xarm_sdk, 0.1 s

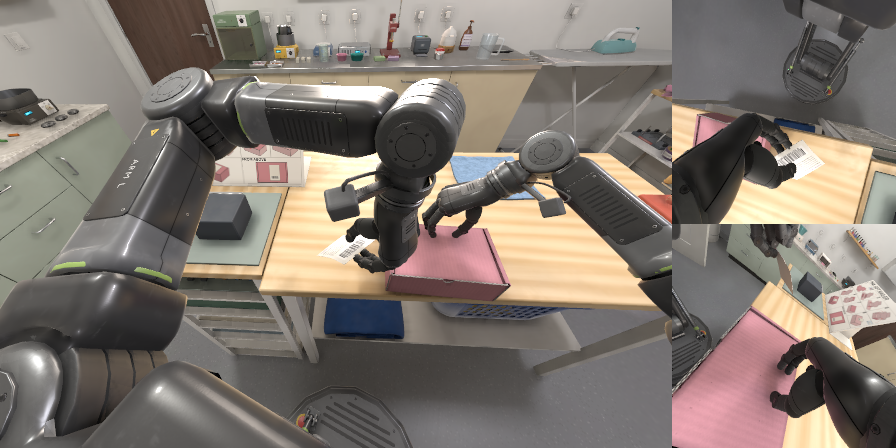R 514 -42 942, -1 2 -100, -24 97 2, 34, tips 15 22 124, 24 71 125, 6 71 125, -10 40 66, -22 39 60. L 329 106 1036, 25 62 -74, 29 68 67, 20, tips 15 -29 125, 23 -64 125, 6 -65 125, -10 -40 66, -21 -39 60. Base. Head 24 44. Camera 99 34 1354, 61 29 -74, 41 -91 -3
right.set_servo_cartesian([514.1, -41.7, 942.2, 178.8, -0.1, -165.9])
right.set_gripper_position(302)
right.move_thumb(15.3, 22.1, 124.1)
right.move_index(23.6, 71.3, 124.9)
right.move_middle(5.9, 71.3, 125.2)
right.move_ring(-10.1, 40.1, 66.3)
right.move_little(-21.8, 39.3, 59.8)
left.set_servo_cartesian([328.9, 105.8, 1036.2, 138.1, -0.8, 157.6])
left.set_gripper_position(177)
left.move_thumb(15.0, -29.4, 124.7)
left.move_index(23.4, -64.1, 125.4)
left.move_middle(6.1, -64.7, 125.3)
left.move_ring(-10.2, -40.3, 66.0)
left.move_little(-21.0, -38.5, 59.7)
base.move(0.0, 0.0, 0.0)
head.move(24.1, 44.0)

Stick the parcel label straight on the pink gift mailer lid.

right.set_servo_cartesian([485.4, -51.5, 946.7, 178.5, -0.1, -165.8])
right.set_gripper_position(303)
right.move_thumb(14.4, 21.7, 124.3)
right.move_index(23.6, 71.5, 124.9)
right.move_middle(5.8, 71.4, 125.3)
right.move_ring(-10.2, 40.2, 66.4)
right.move_little(-21.5, 39.3, 59.8)
left.set_servo_cartesian([328.9, 105.8, 1036.5, 138.1, -0.7, 157.6])
left.move_thumb(15.1, -29.7, 124.5)
left.move_index(23.4, -64.0, 125.4)
left.move_middle(6.1, -65.1, 125.3)
left.move_ring(-10.3, -40.2, 65.8)
left.move_little(-20.6, -38.6, 59.7)
